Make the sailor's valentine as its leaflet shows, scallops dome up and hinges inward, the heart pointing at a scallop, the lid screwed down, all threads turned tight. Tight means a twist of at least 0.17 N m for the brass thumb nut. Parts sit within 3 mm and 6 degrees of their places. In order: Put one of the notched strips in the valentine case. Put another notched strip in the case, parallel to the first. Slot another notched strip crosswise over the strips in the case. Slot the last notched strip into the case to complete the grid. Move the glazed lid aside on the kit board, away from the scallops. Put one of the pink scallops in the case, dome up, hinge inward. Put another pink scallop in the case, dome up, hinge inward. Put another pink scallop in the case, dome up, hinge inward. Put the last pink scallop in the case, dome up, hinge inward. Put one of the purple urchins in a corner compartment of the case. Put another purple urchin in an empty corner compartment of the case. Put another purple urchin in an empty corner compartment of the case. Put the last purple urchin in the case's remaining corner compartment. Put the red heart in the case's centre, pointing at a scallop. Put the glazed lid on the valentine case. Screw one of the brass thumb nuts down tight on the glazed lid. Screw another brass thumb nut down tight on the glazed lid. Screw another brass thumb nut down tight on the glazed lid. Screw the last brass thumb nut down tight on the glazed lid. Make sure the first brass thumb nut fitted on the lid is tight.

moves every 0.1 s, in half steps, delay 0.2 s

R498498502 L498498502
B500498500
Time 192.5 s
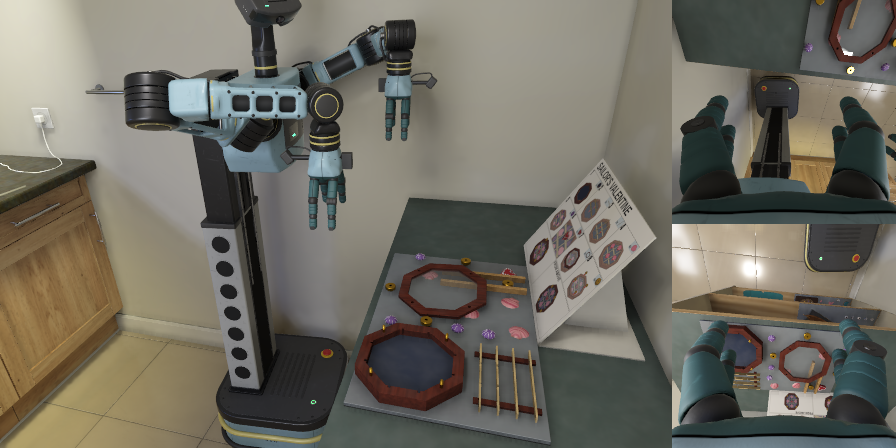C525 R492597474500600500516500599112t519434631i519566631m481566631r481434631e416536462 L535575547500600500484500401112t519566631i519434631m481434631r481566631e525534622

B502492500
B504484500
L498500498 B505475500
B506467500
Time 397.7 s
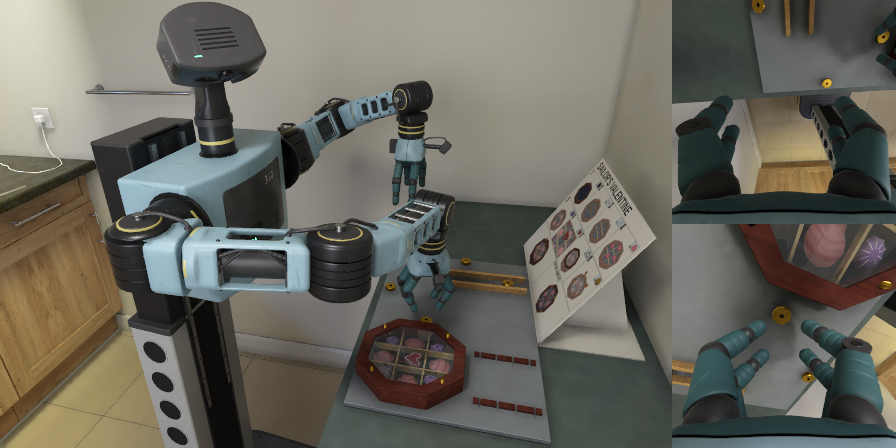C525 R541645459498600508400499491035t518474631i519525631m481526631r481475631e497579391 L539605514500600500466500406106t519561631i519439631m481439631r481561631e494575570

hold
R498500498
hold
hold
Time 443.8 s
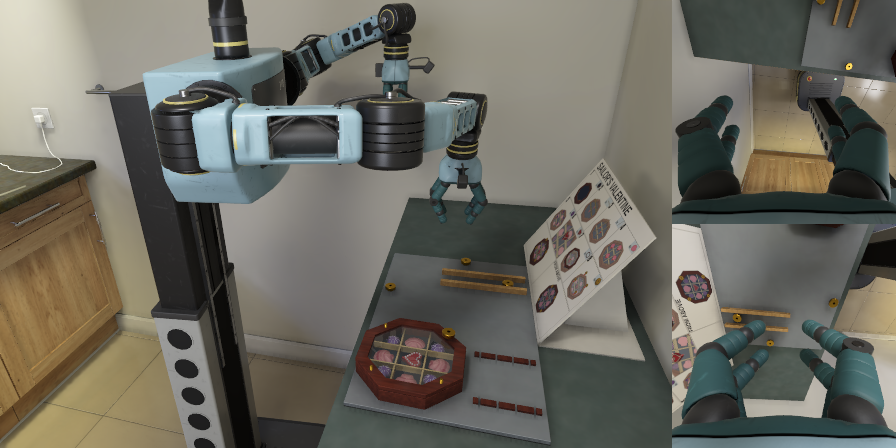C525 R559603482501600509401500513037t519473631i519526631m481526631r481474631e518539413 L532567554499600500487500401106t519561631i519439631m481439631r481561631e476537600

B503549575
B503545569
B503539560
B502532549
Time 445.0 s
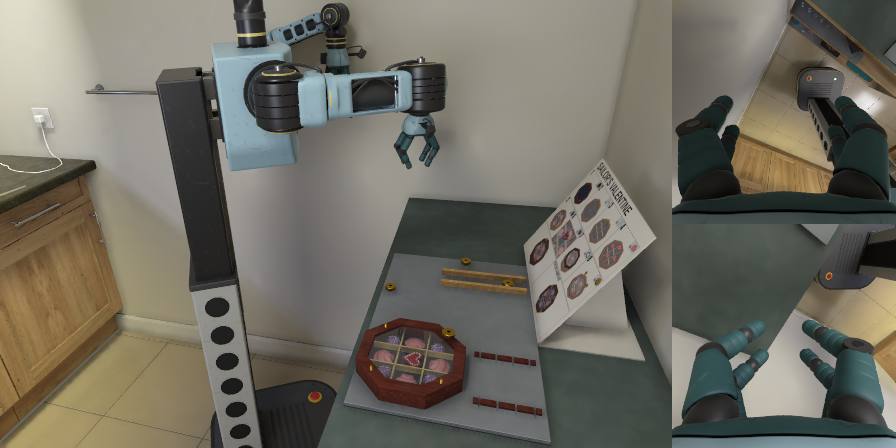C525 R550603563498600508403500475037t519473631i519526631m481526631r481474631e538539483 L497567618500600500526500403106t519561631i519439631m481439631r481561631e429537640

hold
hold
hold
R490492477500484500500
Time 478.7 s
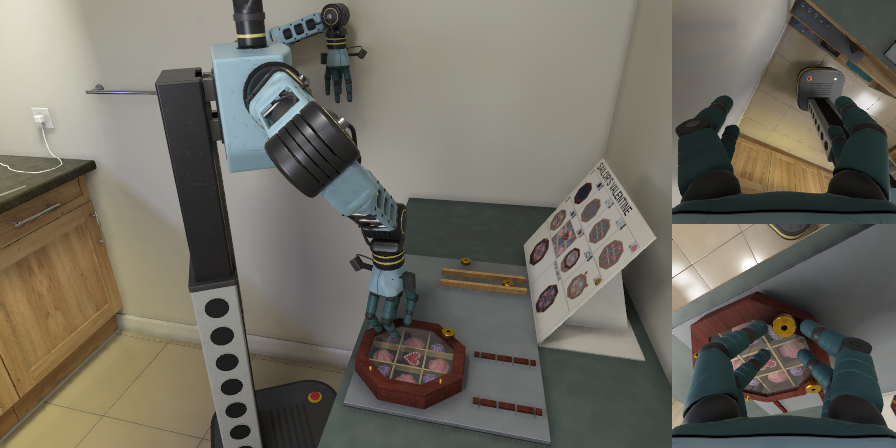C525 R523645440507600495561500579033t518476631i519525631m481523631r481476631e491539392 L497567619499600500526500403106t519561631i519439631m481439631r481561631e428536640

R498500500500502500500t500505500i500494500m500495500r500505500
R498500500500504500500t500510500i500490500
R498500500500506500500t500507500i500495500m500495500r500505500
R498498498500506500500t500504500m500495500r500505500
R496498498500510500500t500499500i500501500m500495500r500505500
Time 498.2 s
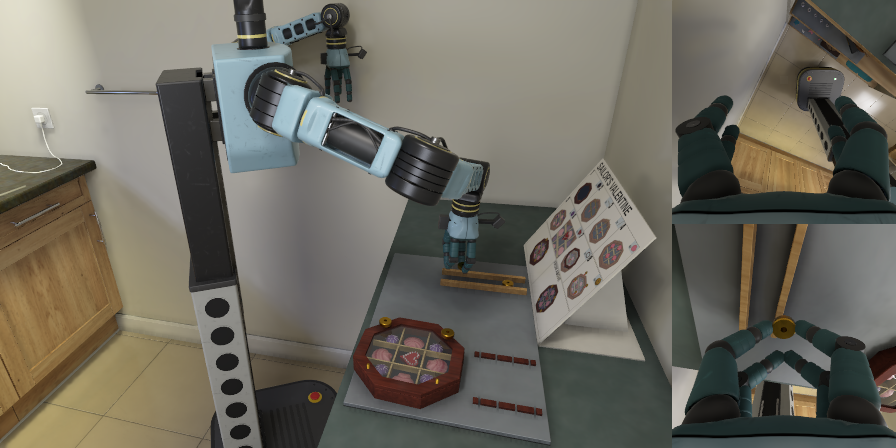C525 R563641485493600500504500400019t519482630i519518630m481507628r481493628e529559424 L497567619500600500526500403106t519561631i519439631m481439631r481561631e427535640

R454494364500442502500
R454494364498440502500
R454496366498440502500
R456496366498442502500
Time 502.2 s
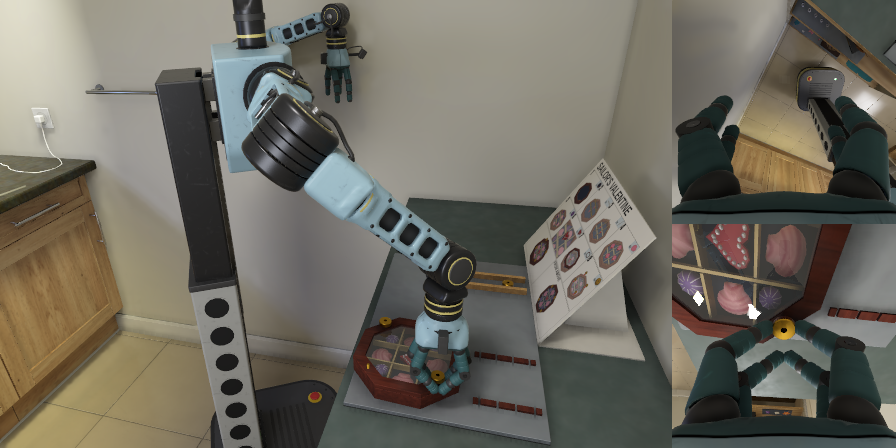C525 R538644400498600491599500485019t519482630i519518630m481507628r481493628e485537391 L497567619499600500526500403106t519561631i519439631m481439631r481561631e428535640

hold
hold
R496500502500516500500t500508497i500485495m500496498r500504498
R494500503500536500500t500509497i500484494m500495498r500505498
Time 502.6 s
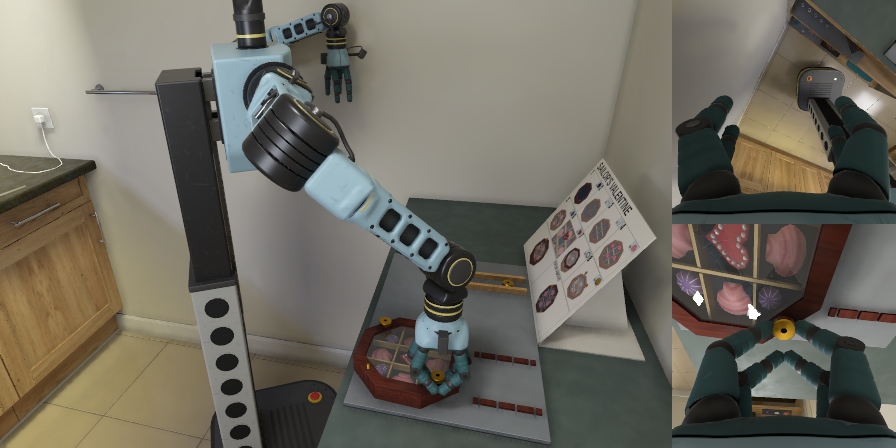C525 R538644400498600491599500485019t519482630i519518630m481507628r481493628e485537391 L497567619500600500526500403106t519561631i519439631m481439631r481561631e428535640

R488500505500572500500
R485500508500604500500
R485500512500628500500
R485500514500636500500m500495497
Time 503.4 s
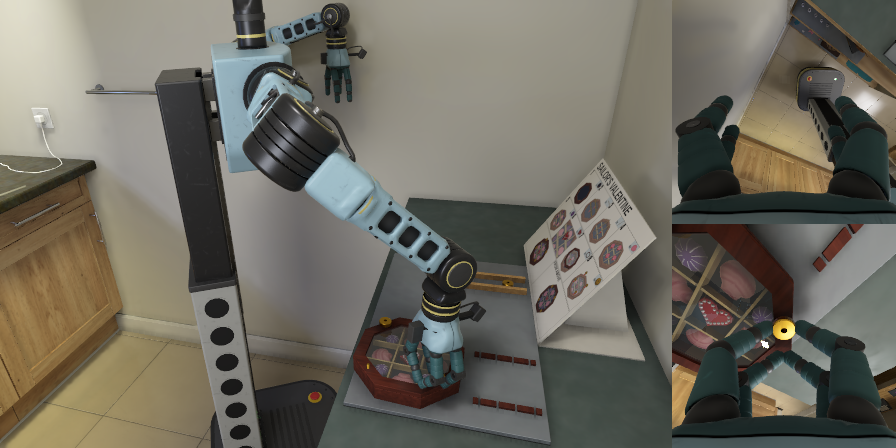C525 R534644403492600497534500406019t518483630i519518630m481506627r481493627e485537391 L497567619500600500526500403106t519561631i519439631m481439631r481561631e428535640

R504500518500638500500
R506500518500638502500
R510500515500638502500
R511500513500636500500
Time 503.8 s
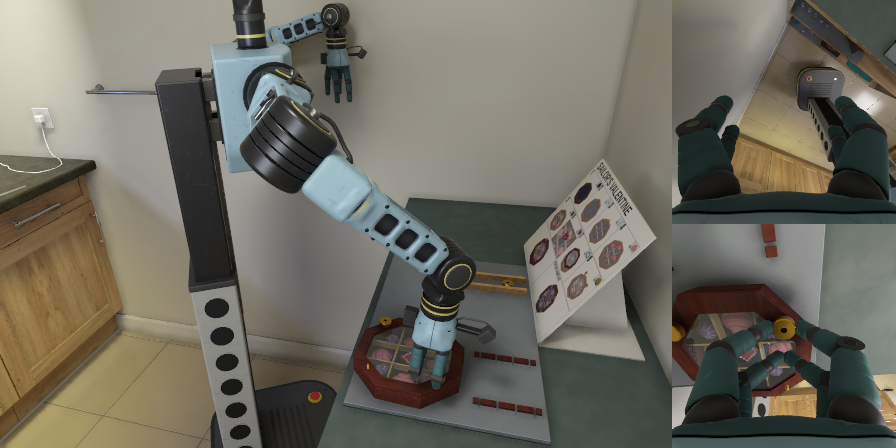C525 R534644406493600504455500411019t518483630i519518630m481506627r481493627e484537391 L497567619499600500526500403106t519561631i519439631m481439631r481561631e428535640

R515500509500636500500
R515500505500636500500
R516500502500638500500e498504498
R516500498500638500500e494504499
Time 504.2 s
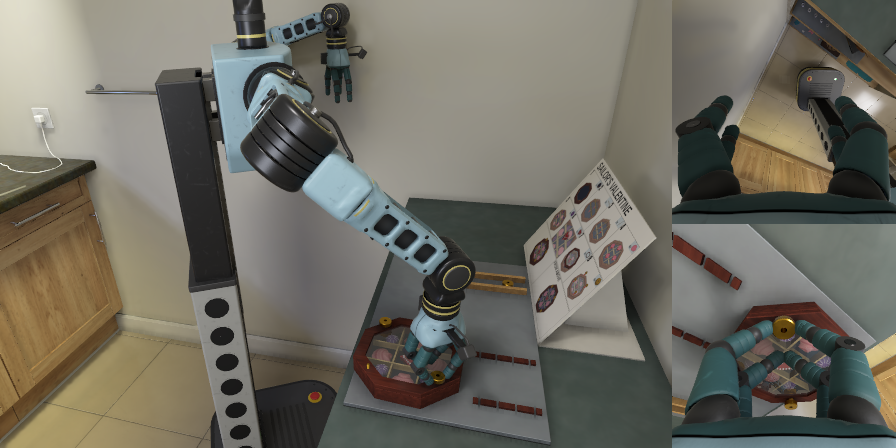C525 R537644408498600508404500472019t518483630i519518630m481506627r481493627e484537391 L497567619499600500526500403106t519561631i519439631m481439631r481561631e428535640

R514500495500638500500e494504499
R513500491500638500500e498502500
R511500489500636500500
R509500487500636500500
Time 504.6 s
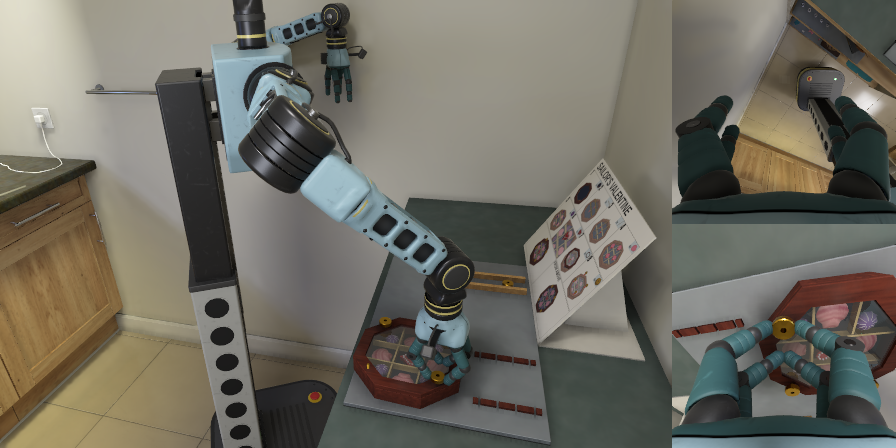C525 R540645408505600507414500552019t518482630i519517630m481506627r481493627e484537391 L497567619499600500526500403106t519561631i519439631m481439631r481561631e428535640

R505500485500638500500
R500500484500638500500
R496500482500638500500
R494500482500638500500e498504498
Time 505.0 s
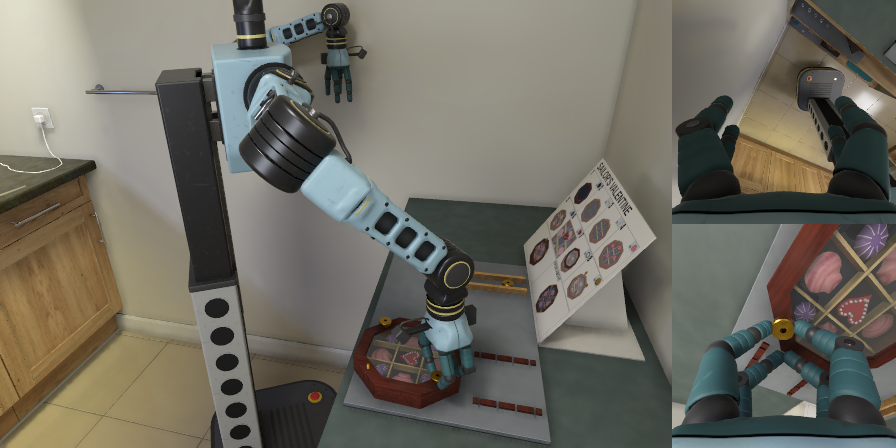C525 R542645405508600502479500598019t518482630i519517630m481506627r481493627e484537391 L497567619499600500526500403106t519561631i519439631m481439631r481561631e428535640

R490500485500638500500e498506498
R489500487500630500500e498506498
R489500491500592500500
hold
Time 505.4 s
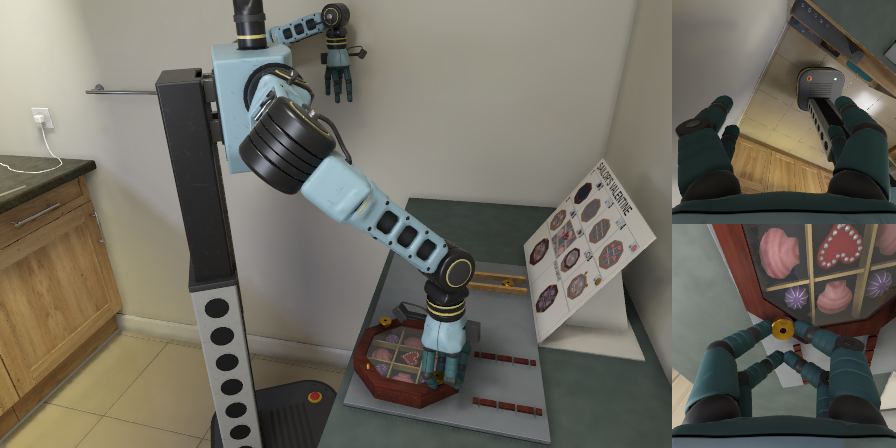C525 R542645402507600495558500582019t518482631i519517630m481506627r481493627e484537391 L497567619499600500526500403106t519561631i519439631m481439631r481561631e428536640

hold
hold
hold
R498500500500496500500t500505499i500492498m500498499r500502499
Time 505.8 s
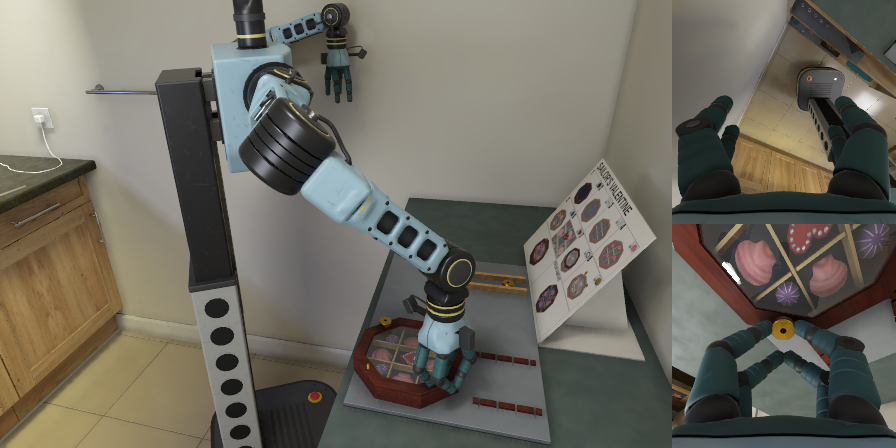C525 R541645401505600494579500561019t518482630i519517630m481506627r481493627e484538391 L497567619499600500526500403106t519561631i519439631m481439631r481561631e428535640

R500500500500486500500t500499500i500499500m500501500r500501500
R505500506500448498500t500498500i500502500m500502500r500498500
R507500509500406498500t500496500i500504500m500504500r500496500
R508500515500376498500t500494500i500506500m500510502r500489502
R506498518500366500500t500494500m500512502r500487502
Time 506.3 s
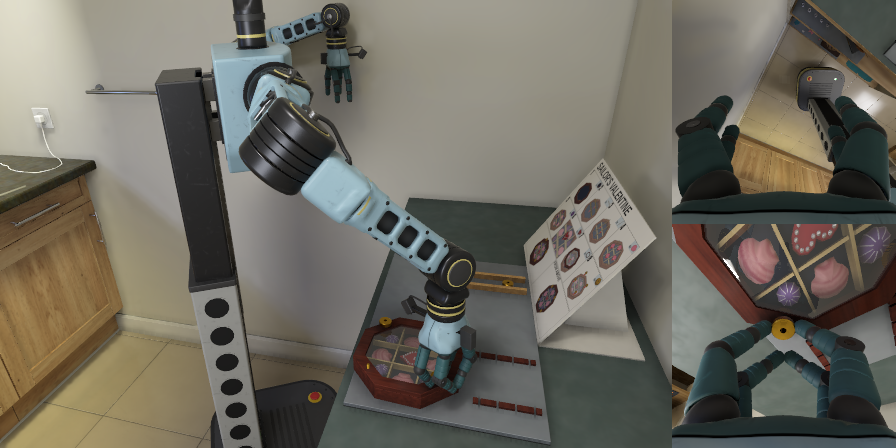C525 R541645401505600494573500568022t518480631i519519631m481508628r481493628e484538391 L497567619499600500526500403106t519561631i519439631m481439631r481561631e428535640

R504498520500362500500t500499500i500503500m500511502r500489502
R498498520500362500500m500508502r500492502e498500498
R494498519500362498500e498502500
R490498517500362498500m500503501r500497501e498502500
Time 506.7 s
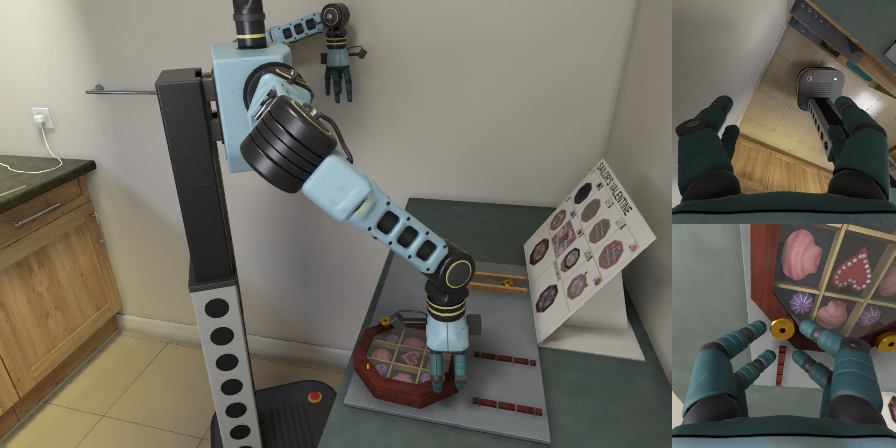C525 R543645404508600500505500600033t518474631i519524631m481518629r481481629e484537391 L497567619499600500526500403106t519561631i519439631m481439631r481561631e428535640

R485500516500362500500e498502498
R483500514500362500500
R481500510500362500500
R479498506500362500500
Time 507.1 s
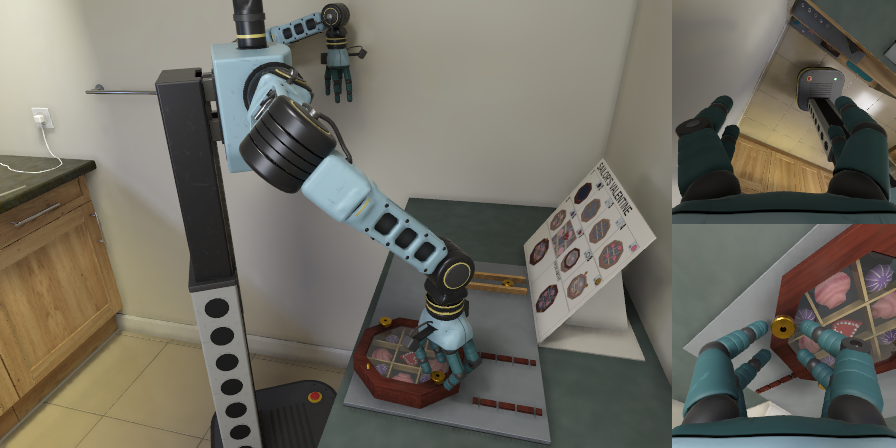C525 R541645407506600506430500571032t518476631i519524631m481523631r481477631e484537391 L497567619499600500526500403106t519561631i519439631m481439631r481561631e428535640

R478498502502362500500
R478498498502362500500
R479500494502362500500
R479500490500360500500
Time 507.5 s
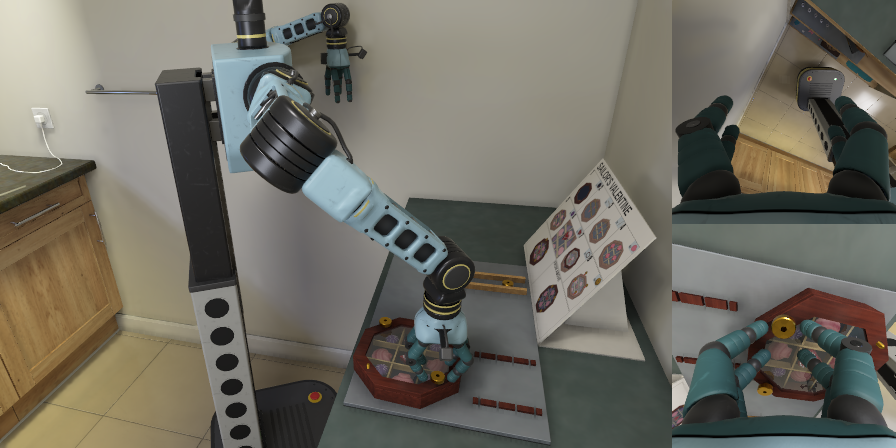C525 R538645409500600508400500497032t518476631i519524631m481523631r481476631e484537391 L497567619499600500526500403106t519561631i519439631m481439631r481561631e428535640

R483500488500362500500e500504498
R486498483500362500500
R490498481500362500500
R492498479500362500500
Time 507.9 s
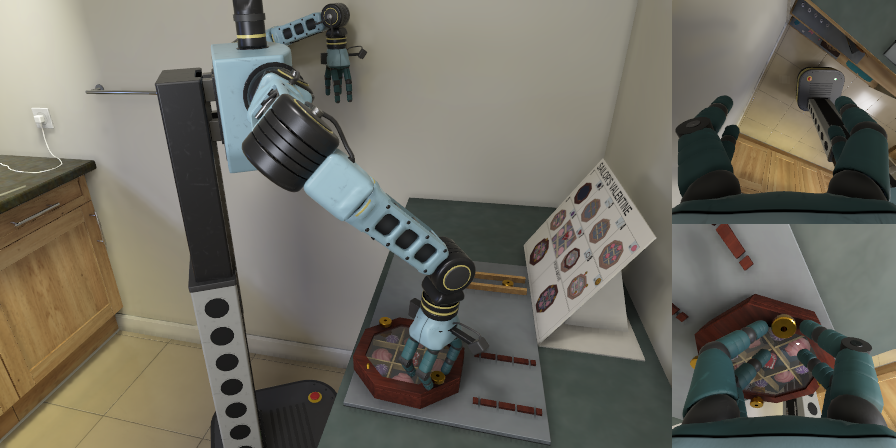C525 R535645407493600506435500424032t518476631i519524631m481523631r481476631e485537391 L497567619499600500526500403106t519561631i519439631m481439631r481561631e428535640

R498500480500362500500
R502500482500362500500
R506500483500362500500
R508498483502362500500e498502498
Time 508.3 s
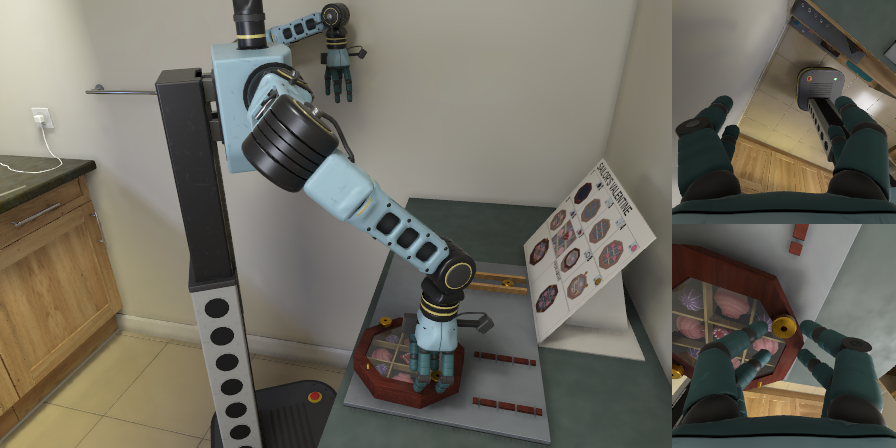C525 R534645404491600499512500401032t518476631i519524631m481523631r481476631e485537391 L497567619500600500526500403106t519561631i519439631m481439631r481561631e428535640

R513498487502362500500e496502498
R515498488502362500500e496500500
R517500492500362498500
R518500496500370498500
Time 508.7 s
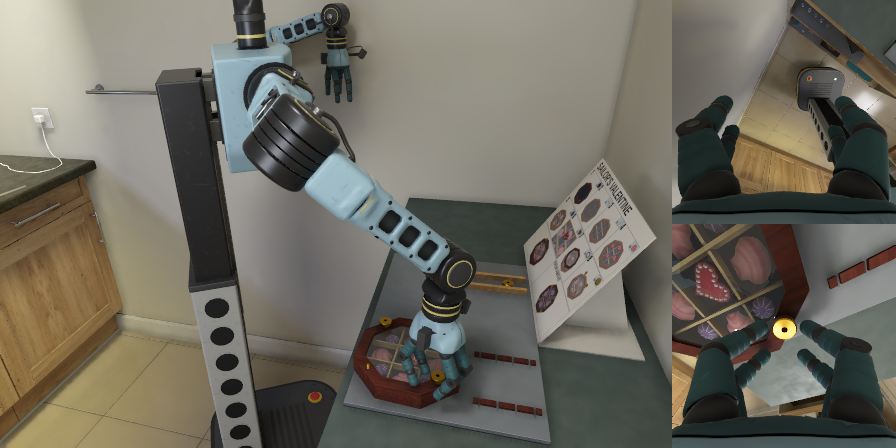C525 R535645401495600493581501442032t518476631i519524631m481523631r481476631e485537391 L497567619499600500526500403106t519561631i519439631m481439631r481561631e428535640

R512498499500408500500
R506498499500452500500
R500498500
hold
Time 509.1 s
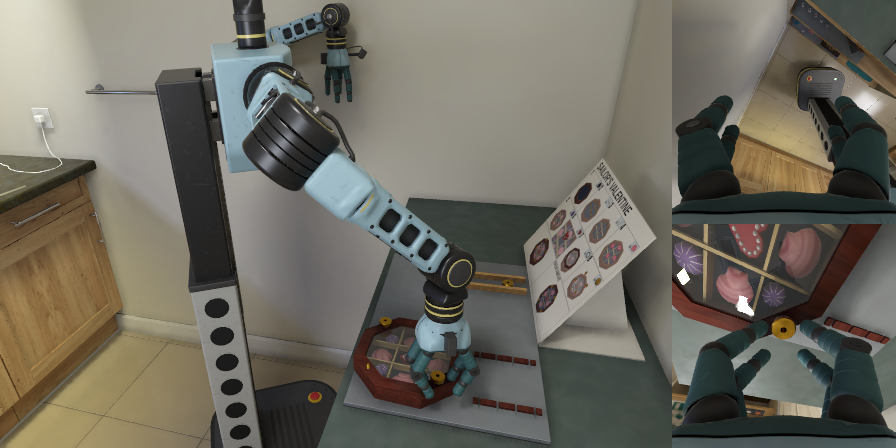C525 R539645400501600492599500513032t518476631i519524631m481523631r481476631e485536391 L497567619499600500526500403106t519561631i519439631m481439631r481561631e428535640

hold
R498500500500502500500t500505500i500495500m500495500r500505500
R498500500500504500500t500510500i500490500m500491500
R498500500500506500500t500504500i500494500m500496500r500505500
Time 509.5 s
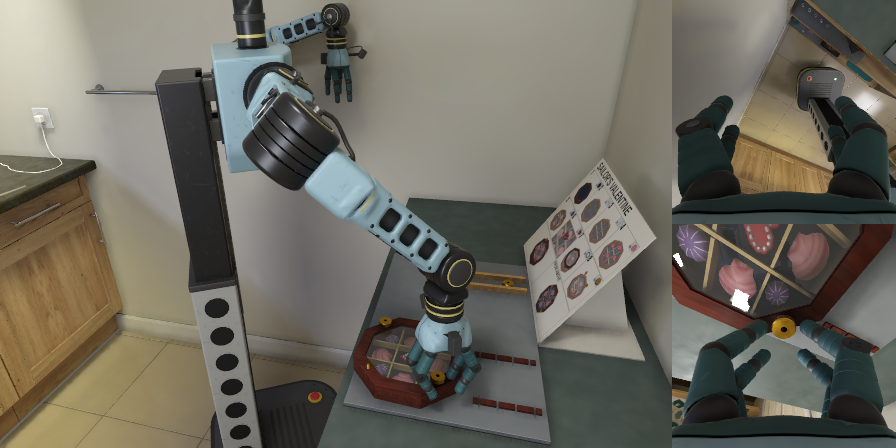C525 R539645400502600492598500520032t518476631i519524631m481523631r481476631e485536391 L497567619499600500526500403106t519561631i519439631m481439631r481561631e428535640

R496498498500506500500t500499500i500496500m500496500r500505500
R496498498500510500500t500499500i500501500m500497500r500505500
R496500498500516500500t500504499i500496499m500497499r500503499
R494500499500530500500t500510497i500486495m500489496r500510496
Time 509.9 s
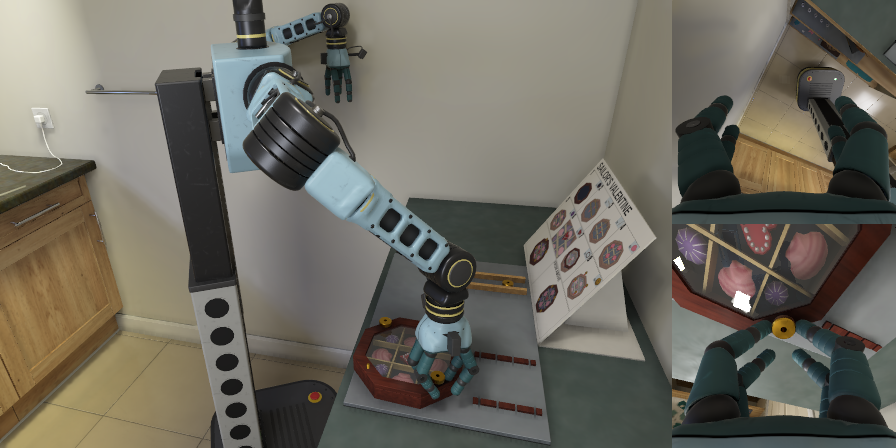C525 R539645400501600492599500517023t518480631i519519631m481517631r481483631e485536391 L497567619499600500526500403106t519561631i519439631m481439631r481561631e428535640

R490500501500548500500t500514495i500478491m500482492r500517492
R486498501500578500500t500515494i500477490m500482492r500517492
R482498506498606500500t500516494i500476490r500512494
R481498508498624500500e494504497
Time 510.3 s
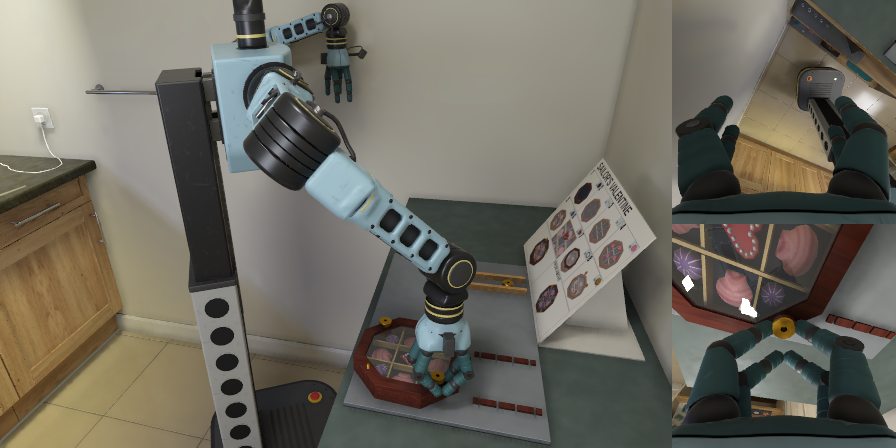C525 R538645399499600492600500496019t518483631i519518631m481506627r481493627e485536391 L497567619499600500526500403106t519561631i519439631m481439631r481561631e428535640

R481498512498632500500
R483498514500632500500
R486498518500634500500
R490498519500632500500
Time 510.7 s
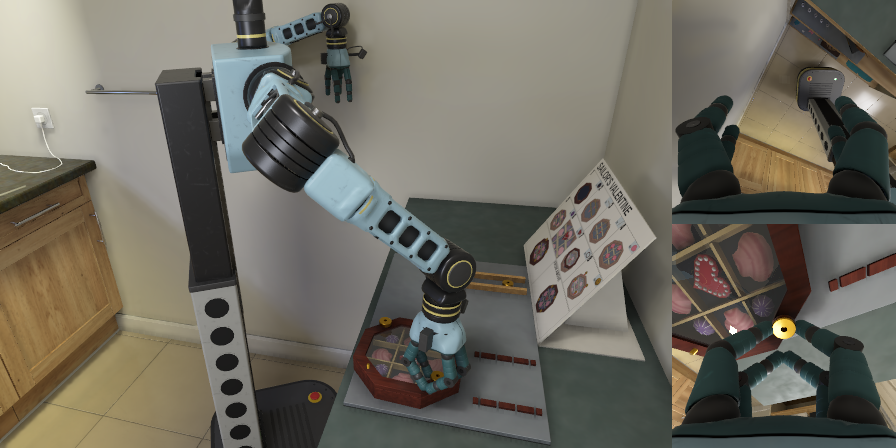C525 R535645401494600494572500431018t518483630i519518631m481505627r481494627e485537391 L497567619499600500526500403106t519561631i519439631m481439631r481561631e428535640

R494498519500634500500
R498498520500632500500
R502498520500632500500e494502497
R506498518500632500500e494504499
